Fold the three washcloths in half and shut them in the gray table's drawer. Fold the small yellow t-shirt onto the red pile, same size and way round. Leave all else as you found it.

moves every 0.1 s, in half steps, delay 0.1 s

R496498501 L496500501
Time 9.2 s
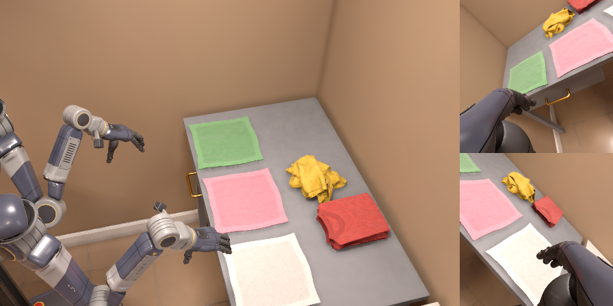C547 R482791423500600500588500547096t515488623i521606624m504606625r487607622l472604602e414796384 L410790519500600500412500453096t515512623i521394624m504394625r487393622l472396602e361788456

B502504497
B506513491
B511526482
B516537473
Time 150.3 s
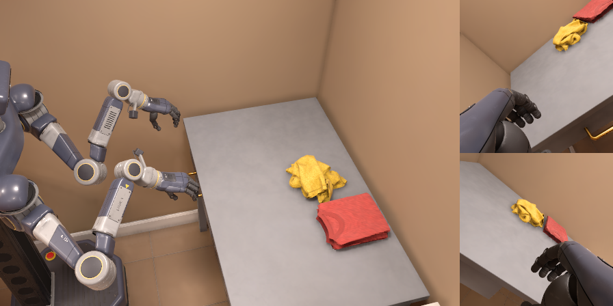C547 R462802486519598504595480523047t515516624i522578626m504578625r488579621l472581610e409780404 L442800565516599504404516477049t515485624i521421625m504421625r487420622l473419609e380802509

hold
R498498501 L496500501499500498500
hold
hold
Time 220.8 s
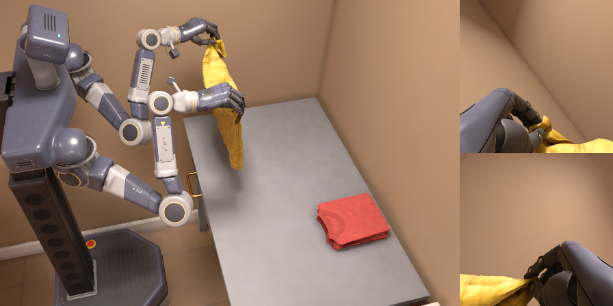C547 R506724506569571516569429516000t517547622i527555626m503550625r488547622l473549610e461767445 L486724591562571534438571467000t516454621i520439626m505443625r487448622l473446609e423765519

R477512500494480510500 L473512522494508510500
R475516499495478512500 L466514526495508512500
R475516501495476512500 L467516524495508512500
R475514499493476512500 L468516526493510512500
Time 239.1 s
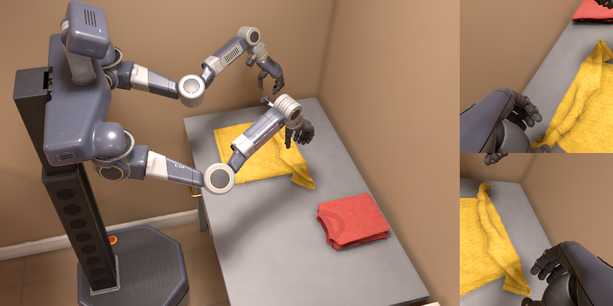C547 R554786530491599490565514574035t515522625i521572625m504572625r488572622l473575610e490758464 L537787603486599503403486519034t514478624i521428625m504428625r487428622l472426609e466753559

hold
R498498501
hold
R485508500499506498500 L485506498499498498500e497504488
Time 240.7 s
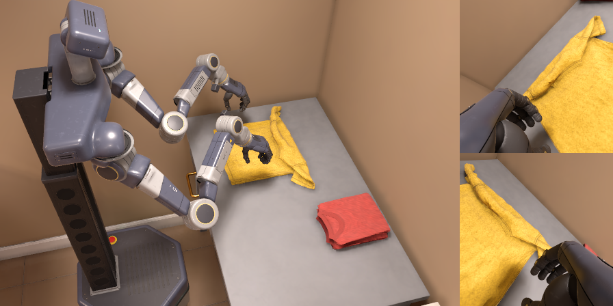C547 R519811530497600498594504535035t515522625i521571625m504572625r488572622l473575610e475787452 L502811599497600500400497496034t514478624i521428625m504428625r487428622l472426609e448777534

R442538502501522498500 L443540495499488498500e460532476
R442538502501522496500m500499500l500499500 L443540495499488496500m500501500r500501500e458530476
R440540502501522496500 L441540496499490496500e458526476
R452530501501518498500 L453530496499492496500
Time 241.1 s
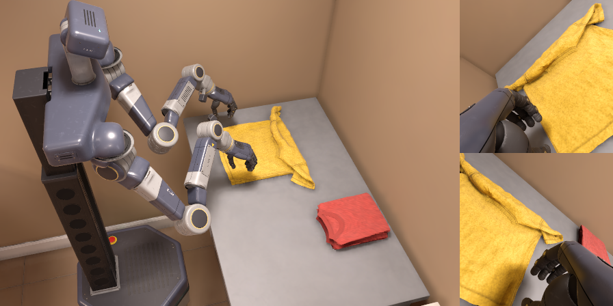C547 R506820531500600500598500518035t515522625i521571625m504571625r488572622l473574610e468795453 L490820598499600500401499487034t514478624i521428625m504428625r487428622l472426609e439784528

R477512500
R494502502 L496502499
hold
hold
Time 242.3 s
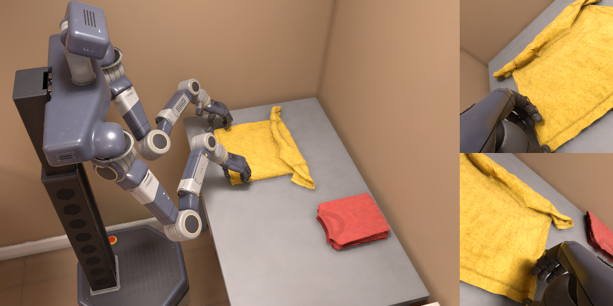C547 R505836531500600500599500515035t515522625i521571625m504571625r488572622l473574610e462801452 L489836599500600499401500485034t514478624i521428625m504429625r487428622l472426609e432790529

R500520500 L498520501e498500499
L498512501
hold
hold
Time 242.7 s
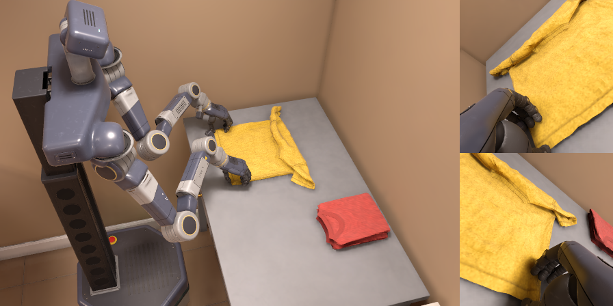C547 R505838531500600500599500515035t515522625i521571625m504571625r488572622l473574610e461801452 L489838599500600500401500485034t514478624i521429625m504429625r487428622l472426609e432790529

R498500501
hold
Li500500501m500499501
R498502501
hold
Ri501500500m500501500 Lm500498500
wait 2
Li501499500
R498502501
hold
Ri500501500
Li500499500
hold
Rt500503500i500498500m500498500r500497500l500498500 Lt501497500i500502500m500503501r500502500l500503500
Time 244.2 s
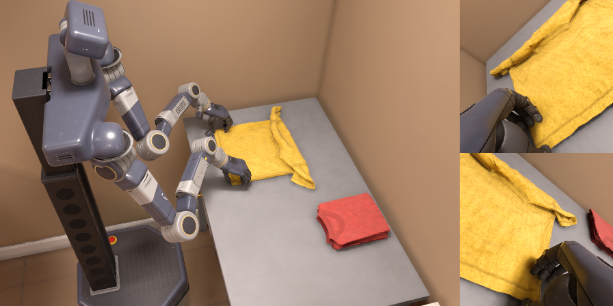C547 R505838531500600500599500515035t515522625i521571625m504571625r488572622l473574610e460801452 L489838599501600500401501485034t514478624i521429625m504428625r487428622l472426609e432790529

Rt501511498i499496499r500494500l500495500 Lt501490498i500506499m500502500r500506500l500506500
Rt502521495i499490498m500495499l500495500 Lt502481495i499511497m500505498
Rt502526492i499487497m500493498r500495500l500495500 Lt502476493i499514497m500506498r500505500l500505500
Rt502521492i500488497m500493498r500497500l500496500 Lt502481494i499511497m500506498l500503500
Rt501511496i500491498m500494499r500496500l500496500 Lt501488496i500508498m500505499r500503500l500503500
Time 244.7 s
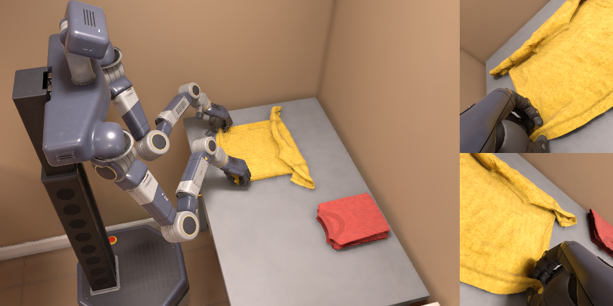C547 R505839531500600500599500515005t517544619i520561623m504565624r488566622l473568610e460801452 L489839599500600500401500485005t516457619i520441623m504434623r487435622l472432609e432790529

Rt500506498m500496500r500496500l500496500 Lt501491497i500508498m500505500r500504500l500504500
Rt500506498i500493498m500496500r500496500l500496500 Lt501492497m500504500r500504500l500504500
Rt501510496i500491497m500496499r500496500l500496500 Lt501490496i500510498m500504500r500504499l500504500
Ri500490497m500495499r500497500 Lt501488495i500511497m500504499r500504499l500504500
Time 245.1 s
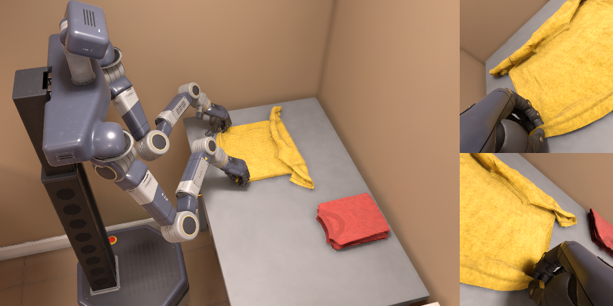C547 R505839531500600500599500515000t517546619i521560624m504561624r488561622l473563610e460801452 L489839599500600500401500485000t517455620i521441624m504439623r487439622l472437609e432790529

Rt501512495i499489497 Lt501487494i499512496m500505499
Rt501513494i499487496m500494498r500498500l500498500 Lt501484493i499513495m500505499r500503500l500503500
Rt501515493r500498500 Li499514495m500505499
Ri500486495m500494498r500498500l500498500 Lt502483492r500502500l500502500
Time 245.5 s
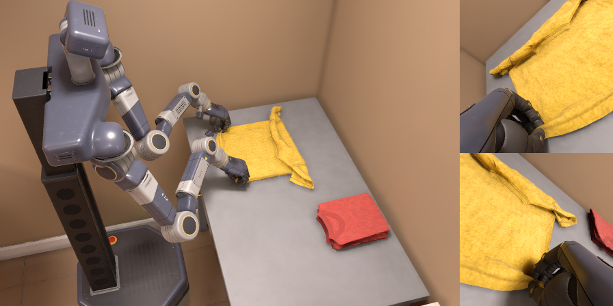C547 R505839531500600500599500515000t517546620i521560624m504559624r488558622l472560610e460801452 L489838599500600500401500485000t517455620i521441625m504442624r487443621l472441609e432790529

Rt501516493r500498500 Lt502483492i499516494m500505498r500502500l500502500
Rm501494498l500498500 Lt502482491m500506498r500502500l500502500
Rt501516492i499485495m501494498 Ll500502500
Rt501517492m501493498r500499500 Li500517494r500501500
Rr500499500l500499500 Lm501505498r500501500
Ri499484494r500498500 Lt502481491r500501500l500501500
Rt501518491m500492497l500498500 Li499517493m501505498r500501500
Ri499483494 Lr500501500l500501500
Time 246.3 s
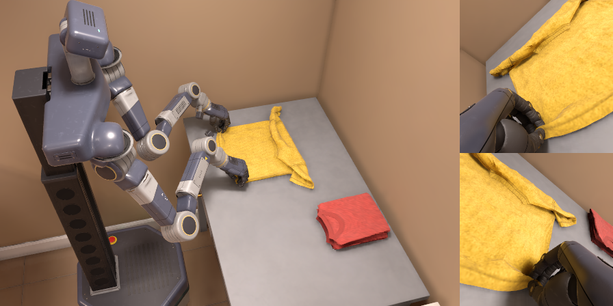C547 R505838531500600500599500515000t518546621i521559625m504558625r488554622l472556610e460801452 L489838599500600500401500485000t517454621i522442625m505445623r487446621l472445609e432790529

Rr500499500 Lt502481490i498518493r500502500l500501500
Rt501519491 Lt502481491l500501500
R498502501r500499500 Lm500505498
R500498500t501520490i498483493m501492497r500499500l500499500 L498496501l500501500
R502484501i498482493r500499500 L502484501i500519492
R505470503r500499500 L507472502t503481490i500520492
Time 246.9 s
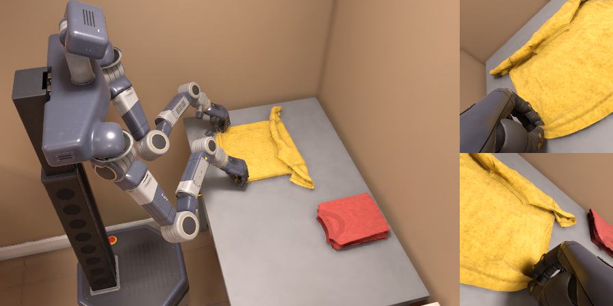C547 R506838531500600500599500515000t517546621i521559625m504557625r488553622l472555610e461801452 L489838598500600499401500486000t516452621i520441626m504445623r487448621l472446609e433790529

R505462503t502520490 L507464502l500501500
R507460502499500498500l500499500e524482504 L505460503501498498500m500506498r500501500
R509454502500498494500e523482500 L507456504502498493500
R509450504503496489500e518484499 L511452503501498489500
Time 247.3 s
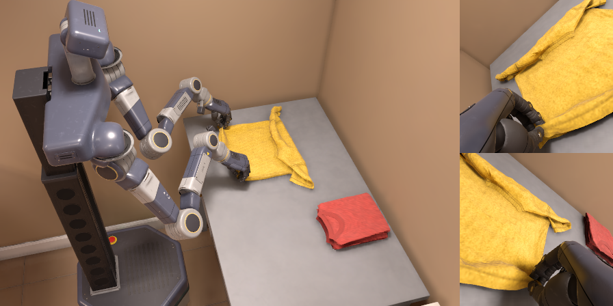C547 R508830532501600500599499515000t517546621i520559626m504557625r488552622l472554610e465798453 L491830599501600500401501485000t516452620i522442626m504445624r487449621l472447609e435787528

R511448503503498487500 L511448503501496487500
R513448503501498487500 L511446503503496487500
R512446505503496489500 L511446503503498489500e513480496
R509454504502498491500 L511456503502498491500i498519492e513480496
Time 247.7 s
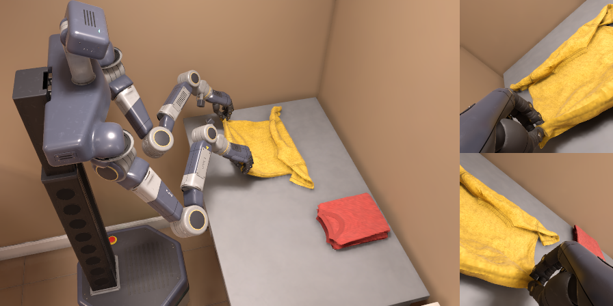C547 R511819533510599502598490517000t517546621i520559626m504557625r488552622l472554610e469794453 L495818600510599502402511483000t516452620i522442626m504445624r487449621l472447609e437784527

R504476501500498494500m500492496r500499500 L505476503500498494500e508490500
hold
Ri500481493
hold
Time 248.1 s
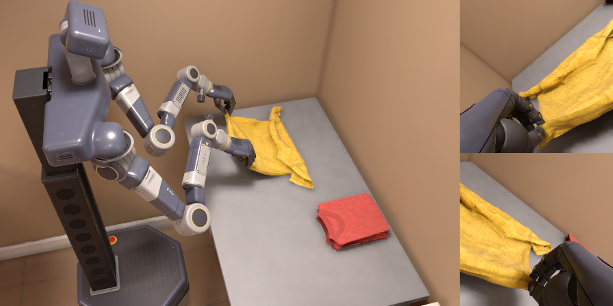C547 R512814533514599502597486519000t517546621i520559626m503556625r488551622l472554610e470793453 L496814600514599502403514482000t516452620i523442626m504445624r487449621l472447609e438783527

Rt502521489
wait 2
R507476502501500496500 L506476500501500496500
R516452504502500491500 L515452502502498491500
R518442505503498489500e524474504 L518444505503498489500
R518444503503498489500e523472502 L518444505503498489500
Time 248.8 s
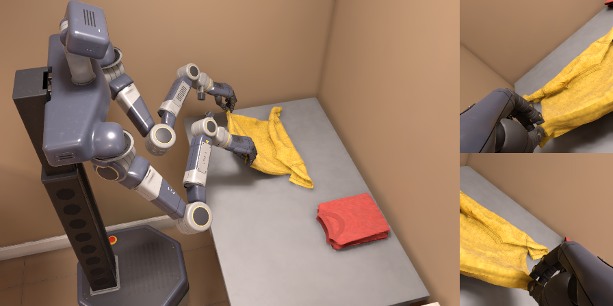C547 R515808533518598503597482519000t517546621i520559626m503556625r488551622l472554610e473790454 L499808600518598503404518481000t516452621i523442626m504445624r487449621l472447609e440780527

R519442503503498489500 L519444503503498489500
R519444503503498489500 L519444503501498489500e518474499
R518444503501498489500 L518444503501498489500e519472501
R518444503501498489500 L518446503503498489500e515476502
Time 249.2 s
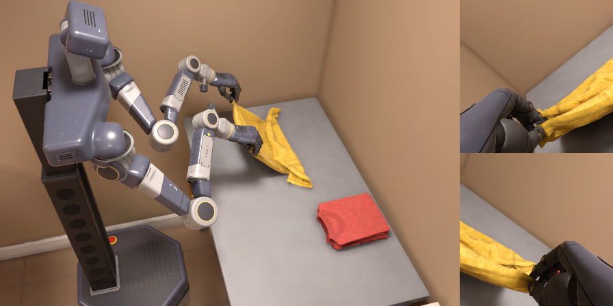C547 R520795534526596506594474520000t517546621i520559626m503556625r488551622l472554610e478785454 L504795601526596505406526480000t516452620i523442626m504445624r487449621l472447609e444775527

R518444503503498489500 L518446505503498489500e515478502
R518446505503498489500 L520444505503498487500e516478504
R518444505503498487500 L518444503503498487500e514478504
R518444503503498487500 L518444503503498489500e513476503
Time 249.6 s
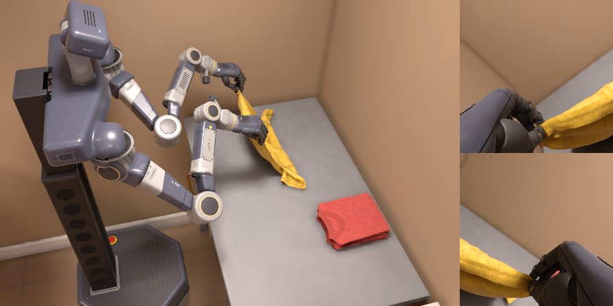C547 R525783535534594508592466521000t517546621i520559626m503556625r488551622l472554610e481779455 L508783602534594508409535479000t516452621i523442626m504445624r487449621l472447609e447770528

R517444501503498489500 L517444501501498489500
R515446500501498489500 L515446500501498489500
R512446497501500489500 L510446497503498489500
R509444493504500491500e512470497 L507446496503500489500
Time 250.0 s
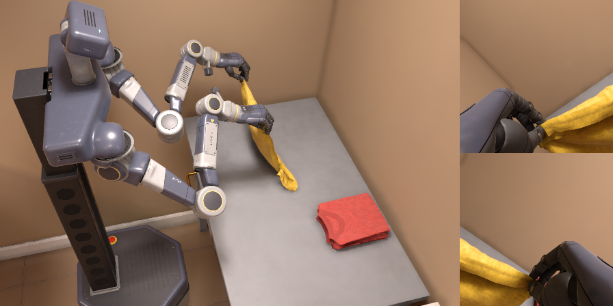C547 R529770535542590510588457521000t517546621i520559626m503556625r488551622l472554610e484774456 L513770603542590510412543479000t516452621i523442626m504445624r487449621l472447609e449765528

R504444493504500491500 L506444492502500491500
R504444491502500491500 L504444491502500491500e505472495
R504446491502500491500 L503446489502500491500
R503446489502500491500 L504446491502500491500
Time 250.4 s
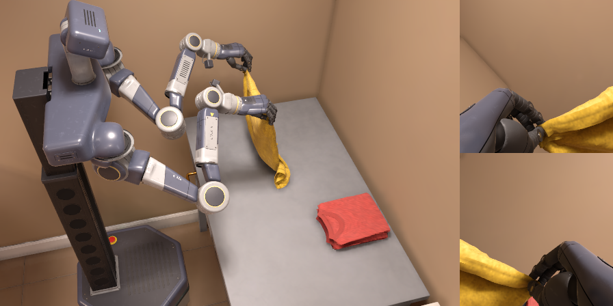C547 R531759534547587511585451520000t517546621i520559626m503556625r488551622l472554610e486768455 L515759601548587511415549479000t516452621i523443626m504445624r487449621l472447609e450760527

R503446489502500491500 L504446491502500491500
R504444491501500489500 L503446489502500491500
R504446491501500489500 L503446489504500491500e500476494
R503446487504500491500 L503446487503500489500
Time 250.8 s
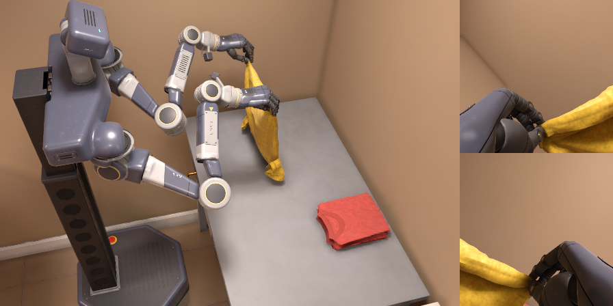C547 R532747531553584512581445520000t517546621i520559626m503556625r488551622l472554610e488763455 L516747599553584513418554480000t516452620i523443626m504445624r487449621l472447609e451755526

R501448483504500493500e504474493 L502448485502500491500
R501448483502500493500e505472488 L501448483500500494500
R503448481500500494500 L503448481500500494500
R502448479500500494500 L502450479502500493500
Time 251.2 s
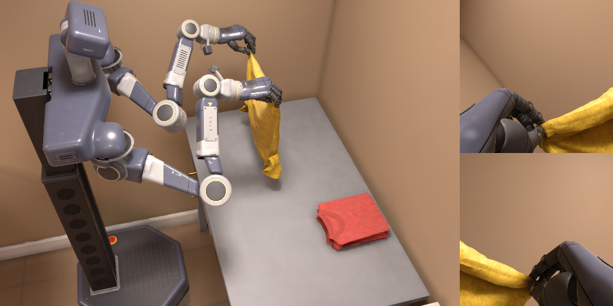C547 R534736528558580514578440519000t517546621i520559626m503556625r488551622l472554610e489757453 L517736595558580514422559481000t516452620i523443626m504445624r487449621l472447609e450751524

R500450479502500493500 L502450479502500493500
R500450479502500493500 L502450477502500493500e493478491
R502450479502500493500 L500450479500500494500e493474490
R502450479500500494500 L500450479500500494500
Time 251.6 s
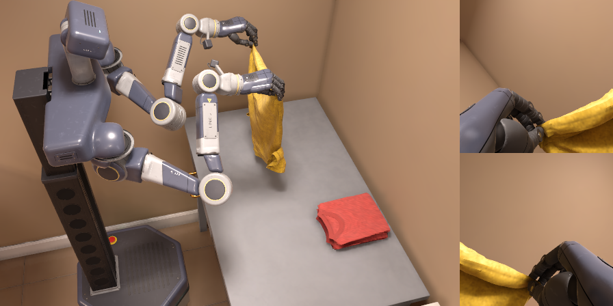C547 R535725523562577515575437518000t517546621i520559626m503555625r488551622l472554610e489752451 L519725590561577515425563482000t516452621i523443626m504445624r487449621l472447609e449746522

R500450479500500494500l500499500 L502450479502500493500
R501452481502500493500 L501454481502500493500
R499470488 L499470490
R497490497499500498500
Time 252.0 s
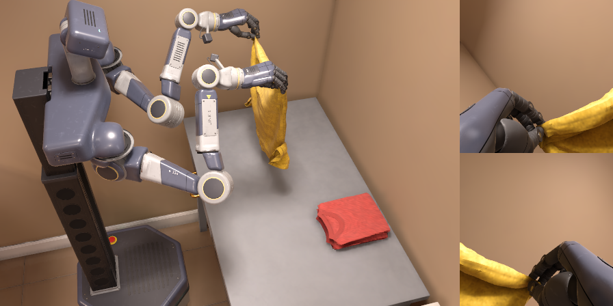C547 R536715518565575516572433517000t517546621i520559626m503555625r488551622l472553610e489748449 L520715586565574516428567482000t516452620i523443626m504445624r487449621l472447609e448743521

hold
hold
L496500501
hold
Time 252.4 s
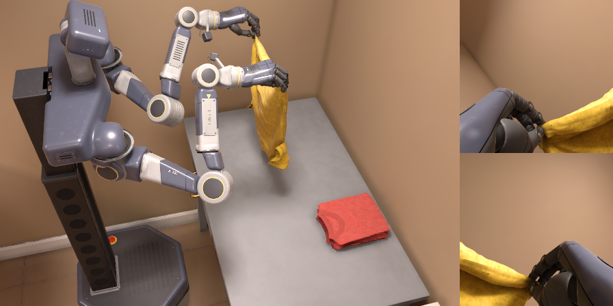C547 R536714518565574516572433518000t517546621i520559626m503555625r488551622l472553610e489748449 L520714586565574516428567482000t516452620i523443626m504445624r487449621l472447609e448743521

hold
R497498503
hold
hold
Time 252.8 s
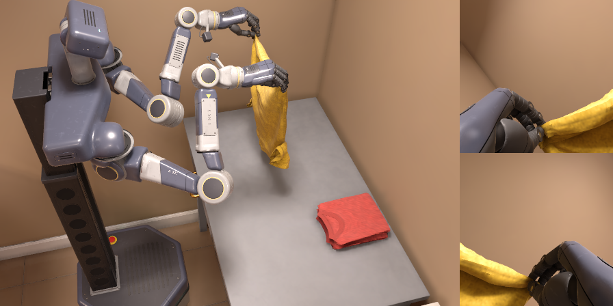C547 R536714518565574516572433518000t517546621i520559626m503555625r488551622l472553610e489748449 L520714585565574516428567482000t516452620i523443626m504445624r487449621l472447609e448743521

R496498501
hold
hold
hold
hold
